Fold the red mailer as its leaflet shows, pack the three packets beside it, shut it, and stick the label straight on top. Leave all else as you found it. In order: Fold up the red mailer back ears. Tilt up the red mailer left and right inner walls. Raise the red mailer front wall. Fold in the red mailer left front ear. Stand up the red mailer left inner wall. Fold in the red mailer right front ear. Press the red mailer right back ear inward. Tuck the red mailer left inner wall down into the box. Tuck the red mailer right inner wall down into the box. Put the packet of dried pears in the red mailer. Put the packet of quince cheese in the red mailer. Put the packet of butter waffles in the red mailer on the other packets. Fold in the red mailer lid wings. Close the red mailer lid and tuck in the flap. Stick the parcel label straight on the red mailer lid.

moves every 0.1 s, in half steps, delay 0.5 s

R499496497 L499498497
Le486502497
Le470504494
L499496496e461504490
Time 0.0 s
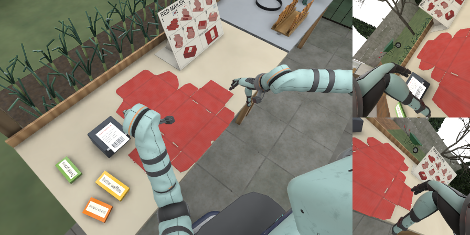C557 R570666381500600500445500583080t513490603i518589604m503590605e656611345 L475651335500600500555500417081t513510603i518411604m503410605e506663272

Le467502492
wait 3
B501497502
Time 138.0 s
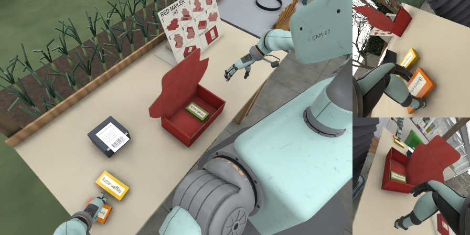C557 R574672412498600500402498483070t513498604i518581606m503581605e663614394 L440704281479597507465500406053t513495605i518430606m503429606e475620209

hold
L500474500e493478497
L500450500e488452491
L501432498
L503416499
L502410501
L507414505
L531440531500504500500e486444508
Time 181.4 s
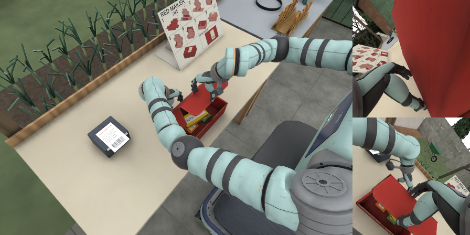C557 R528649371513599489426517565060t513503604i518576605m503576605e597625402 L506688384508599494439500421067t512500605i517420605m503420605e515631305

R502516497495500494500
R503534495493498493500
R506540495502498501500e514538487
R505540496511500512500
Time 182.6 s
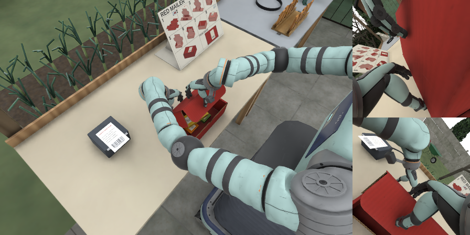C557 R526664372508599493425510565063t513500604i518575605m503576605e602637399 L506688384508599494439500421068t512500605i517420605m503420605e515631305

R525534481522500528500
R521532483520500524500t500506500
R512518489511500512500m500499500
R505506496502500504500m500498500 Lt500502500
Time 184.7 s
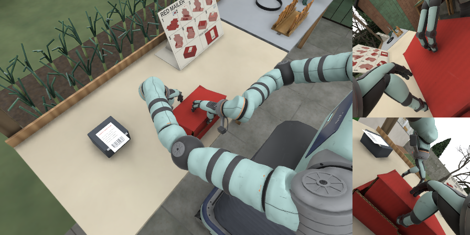C557 R533681366491599508425488565063t513504605i518578605m503581605e612648395 L506688384508599494439500421070t512502605i517420605m503420605e515631305

R504506498t500491500i500502500m500500501
Rt500490500
Ri500503500
Rm500501500
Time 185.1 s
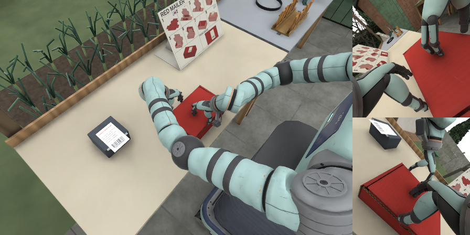C557 R534684365508599493425510565050t513512605i518574606m503575605e610647395 L506688384508599494439500421070t512502605i517420605m503420605e515631305

R500498500500500500500
Ri501502499
hold
Rm501501500
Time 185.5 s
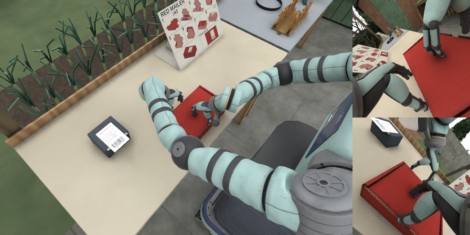C557 R534684365508599493425511565058t513504605i517575606m503575605e610647395 L506688384508599494439500421070t512502605i517420605m503420605e515631305

Ri500499500
hold
R503500499m500502501 L495484504
R501506498 L486468510
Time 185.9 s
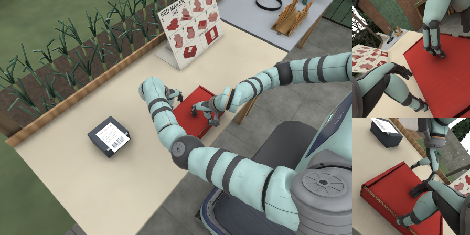C557 R534684365508599493425511565059t513503605i518577605m503575605e610647395 L506688384508599494439500421070t512502605i517420605m503420605e515631305

R494506505 L478456497500496500500
R485506514 L473448476500490500500
R476506520 L467444460500484500500
R472506522m500506501 L467444453500482500500i500501500m500501500
R474506523i499503501m500507501 L470460455506480502500t500495500i500506500m500507500
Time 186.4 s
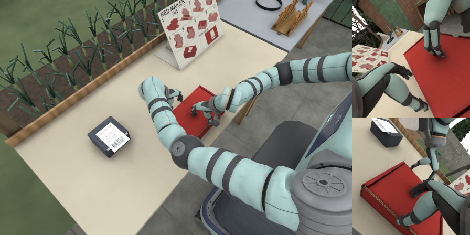C557 R534684365508599493425510565059t513503605i518576605m504575605e610647395 L505686385508599494439500421070t512502605i517420605m503420605e515629307

R476506525m500508501 L475482459513476502500t500489500i500511500m500512500
R477506526i500504500m500509500 L478494461519472504500i500511500m500512500
R477506526i500506500 L480496462521472505500t500490500i500511500m500512500
R485506519m500507500 L480496462518472505500t500490500i500512500m500512500
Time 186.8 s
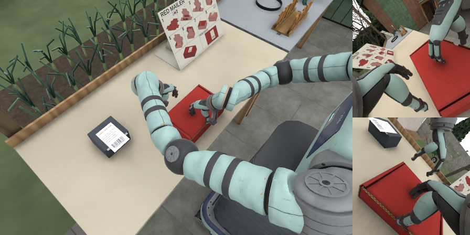C557 R530684368507600493425510565056t513503605i518573605m504572605e608645395 L499675379508600494447500415070t512502605i517420605m503420605e507628295

R494502508i500505500 L480496462518472505500t500490500i500507500m500505500
R501490503i500505499 L480496462521472505500t500490500i500506500m500505500
R502474501 L480496462521470505500t500496499i500505499m500503499
R503452499i500499500m500498500e490482510 L483496461520470506500t500500499i500501500m500501500
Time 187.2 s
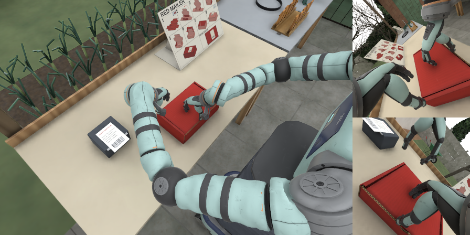C557 R524684373507600493424510565058t513503605i518573606m504575605e605642396 L493671370505600507464509407049t513493605i517431605m503432605e504633276

R504436501i500499500m500499500 L484496460520472506500t500497499i500503499m500501499
R513450514499490502500t500506500i500493500m500494500 L484498460520472506500t501485497i500509498m501504499
R520476531499474504500t500511500i500488500m500489500 L485500463518472505500t500498500i501500500m500501500
R524492543501466506500t500511500i500488500m500488500 L483502464518472505500i500497501m500499501
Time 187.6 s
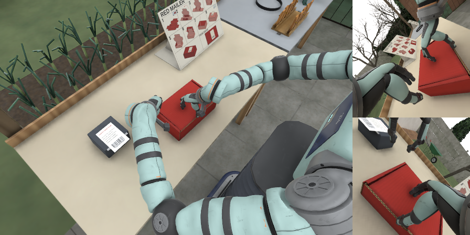C557 R522683375508599493425511565064t513503605i518578605m504581605e604641396 L488671362498597523485522404028t513481605i517441606m503441605e506638260

R524494546500466507500t500509500i500489500m500488500 L482502466520472506500i500495501m500498501
R525494544500466507500t500503500i500495500m500495500 L483502464520472506500t500503501
R525496541500464507500t500503500i500497500m500495500 L483502461520470506500
R524494543500464507500t500504499i500496499m500498499 L483504461520470506500
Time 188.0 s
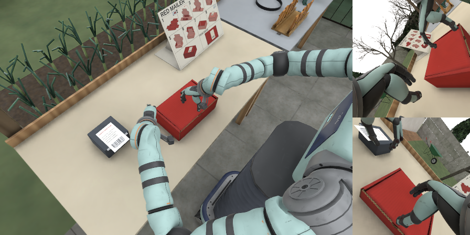C557 R524673377507599493421510560057t513506605i518574605m504577605e606638402 L483670354487593536505536407016t513474603i517447604m504444604e513644247

R525494544500466507500t500499500i500499500m500499500 L482506463520470506500
R525494544500466507500t500505499i500497500m500498500 L483506464520470506500
R524496543500464507500t500499500i500501500 L483506464519472508500
R525496544500464507500i500501500 L482506466519472508500
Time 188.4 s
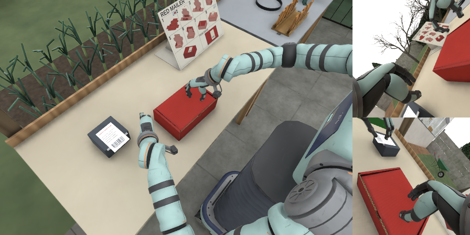C557 R528672387504600495407505537036t513515605i517563605m504565605e618636411 L478671346475586545522550416024t512479604i518443605m503442605e525654240

R524494543501466506500 L482506466520470506500
R524494543501466506500t500499500 L483506464520470506500
R524494543500464507500 L483506464518470505500
R524494543500464507500 L488504475512478504500
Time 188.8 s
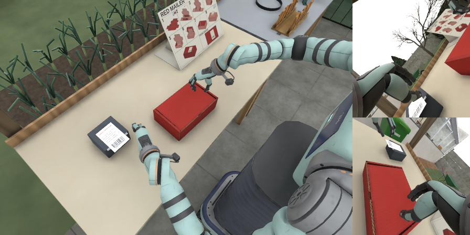C557 R533671396499600496401500510030t513518604i517560605m504562605e629632418 L473672338460577550537564432024t513479605i518443605m504442605e541663240

R524496543501464506500 L497502491506492502500
R524496543501464506500
R522494542500466507500 L500498500
R522494542500466507500
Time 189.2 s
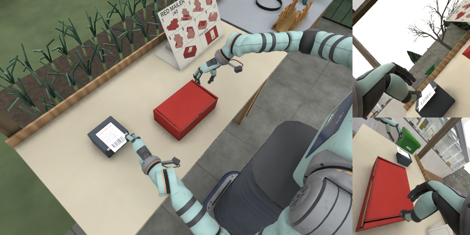C557 R538671406495600495401495484032t513517604i517561605m504561605e636628421 L468674330446567551547574452024t513479605i518443605m504442605e557670247

R523494540500464507500
R517494529501474506500
hold
hold
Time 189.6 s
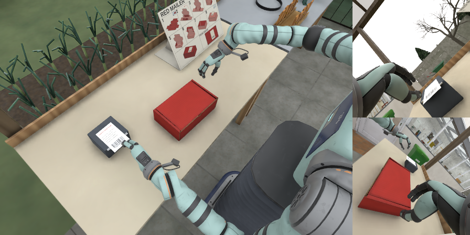C557 R543670416492599493410490458032t513517604i517561605m504561605e639627422 L467674328442564550549577458024t513479605i518443605m504442605e559670248

hold
hold
L495520504504500505500
L490542508509500511500
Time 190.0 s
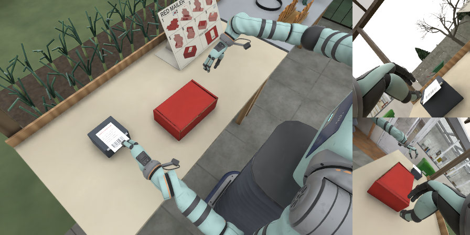C557 R547670424489599491421486440032t513517604i517561605m504561605e637627422 L467674328442564550549577458024t513479605i518443605m504442605e559670248

L487550508511500512500
L487546508509500511500
L484532513507500507500
L481518516504500505500
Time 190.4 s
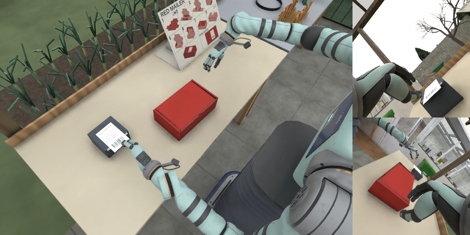C557 R547669424489599491421486440032t513517604i517561605m504561605e637627422 L467675328441564550548577459024t513479605i518443605m504442605e558670249

L479508520
L478502518
L478500518
L479498517
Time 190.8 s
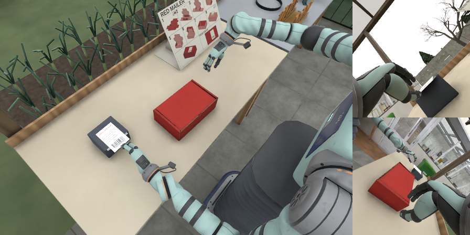C557 R547670424489599491421486440032t513517604i517561605m504561605e637627422 L463685330436555554541584464024t513479605i518443605m504442605e553670251

L489496509
hold
hold
Lt500496500i500502500m500503500
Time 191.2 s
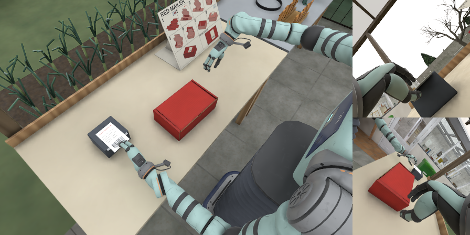C557 R547670424489599491421486440032t513517604i517561605m504561605e637627422 L458688335435553555540585465024t513479605i518443605m504442605e548669255

Lt500494500i500504500m500505500
Li500504500m500505500
Lt500495500i500504500m500505500
Lt500495500i500504500m500505500
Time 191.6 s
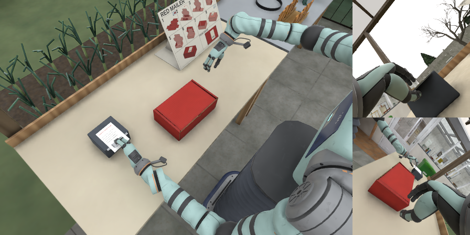C557 R547670424489599491421486440032t513517604i517561605m504561605e638627422 L456688337435553555540585465024t513479605i518443605m504442605e546668257

Li500504500m500505500
Lt500495500i500505500m500505500
Lt500495500i500505500m500505500
Lt500495500i500505500m500505500
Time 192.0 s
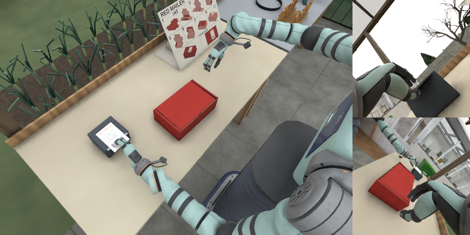C557 R547670424489599491421486440032t513517604i517561605m504561605e637627422 L456688337436553555540585465015t513474605i518446605m504447605e546668257

Lt500495500i500505500m500501500
Lt500497499m500502499
L498498499t501492497i500503498m500503498
Lt501488495i499506497m500505497
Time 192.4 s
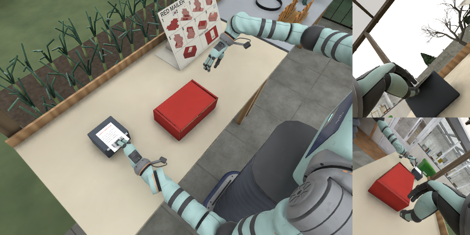C557 R547670424489599491421486440032t513517604i517561605m504561605e637627422 L456688337436553555540585465004t513469605i518451605m504453605e546668257

Lt501485494i499508496m500506497
hold
hold
L508496491m501507497
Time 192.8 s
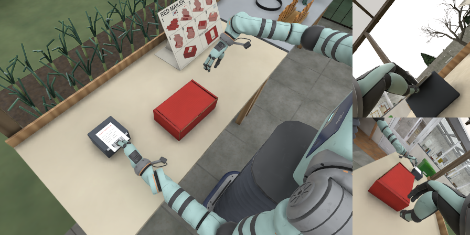C557 R547670424489599491421486440032t513517604i517561605m504561605e637627422 L456688337435553555540585465001t513468605i518455606m503454606e546668257

L516490484
L525482478t501489496
L529472476
L524460480
